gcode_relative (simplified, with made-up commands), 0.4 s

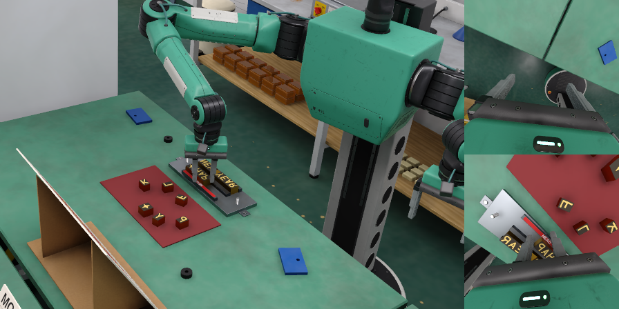R 490 -210 58, 0 0 -100, 69 -72 0, 36. L 468 424 234, 0 0 -100, 0 -100 0, 110. Base. Camera 1672 720 1055, -70 -50 -52, -62 78 9

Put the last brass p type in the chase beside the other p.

T1 G91 G1 X54.4 Y20.9 Z-0.3 A-0.1 B0.3 C-48.9 S36.3
